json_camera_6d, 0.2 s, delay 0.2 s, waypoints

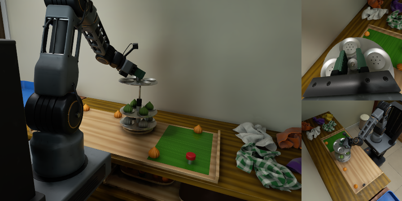R -48 -126 963, 80 41 44, 34 30 -89, 24. Base. Camera 466, 7 -95 -30
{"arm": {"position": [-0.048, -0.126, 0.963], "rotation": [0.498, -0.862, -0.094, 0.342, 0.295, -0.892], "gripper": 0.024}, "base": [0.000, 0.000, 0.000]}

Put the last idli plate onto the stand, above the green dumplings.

{"arm": {"position": [-0.041, -0.122, 0.968], "rotation": [0.497, -0.862, -0.103, 0.331, 0.298, -0.895], "gripper": 0.000}, "base": [0.000, 0.000, -0.001]}
